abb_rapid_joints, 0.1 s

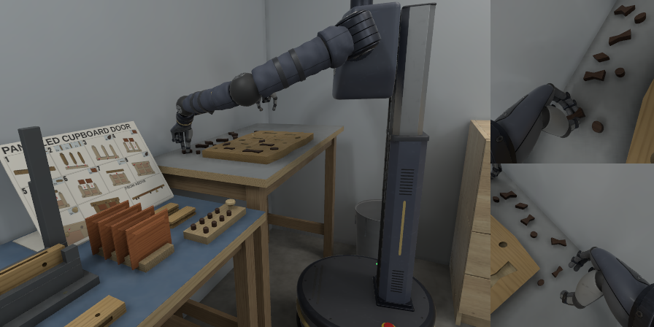R joints 83 88 -94 121 59 -51 44, 470 -385 972, 0 0 -100, 100 0 0, 50, tips 15 14 124, 23 80 125, 6 79 125, -10 40 66, -21 39 60. L joints 66 16 -73 48 82 -43 -25, 710 61 857, 6 -5 -100, -68 73 -7, 8, tips 15 -35 123, 24 -58 125, 6 -58 124, -10 -40 63, -21 -39 57. Torso joints 725. Base. Camera 92 1173 1133, 30 -91 -27, -95 -30 -5
T_ROB_R: MoveAbsJ [82.5,88.1,-93.6,121.3,58.9,-51.2,44.3], vmax, fine, tool0;
T_ROB_R: g_MoveTo 50.5;
T_ROB_R: Set_thumb [15.1,14.0,124.0];
T_ROB_R: Set_index [23.3,79.6,125.1];
T_ROB_R: Set_middle [6.1,79.3,125.3];
T_ROB_R: Set_ring [-9.9,40.0,66.4];
T_ROB_R: Set_little [-21.3,39.0,59.9];
T_ROB_L: MoveAbsJ [65.7,15.7,-72.9,47.8,81.9,-42.7,-25.0], vmax, fine, tool0;
T_ROB_L: g_MoveTo 8.2;
T_ROB_L: Set_thumb [15.0,-34.6,123.3];
T_ROB_L: Set_index [23.7,-58.0,124.9];
T_ROB_L: Set_middle [5.9,-57.7,124.4];
T_ROB_L: Set_ring [-9.9,-40.4,62.7];
T_ROB_L: Set_little [-20.9,-39.3,56.6];
Set_torso [724.5];
Set_base [0.0,0.0,0.0];

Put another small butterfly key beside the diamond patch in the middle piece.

T_ROB_R: Set_thumb [15.2,14.7,124.0];
T_ROB_R: Set_index [23.3,79.8,125.1];
T_ROB_R: Set_middle [6.1,79.2,125.8];
T_ROB_R: Set_ring [-9.9,40.1,66.9];
T_ROB_R: Set_little [-21.0,39.1,60.0];
T_ROB_L: MoveAbsJ [65.8,15.8,-72.9,47.9,81.9,-42.8,-24.9], vmax, fine, tool0;
T_ROB_L: g_MoveTo 0.0;
T_ROB_L: Set_thumb [15.8,-44.5,120.0];
T_ROB_L: Set_index [22.9,-53.2,123.2];
T_ROB_L: Set_middle [5.6,-52.8,122.3];
T_ROB_L: Set_ring [-9.9,-40.5,60.4];
T_ROB_L: Set_little [-20.4,-40.3,54.7];
Set_base [-0.1,0.0,0.0];
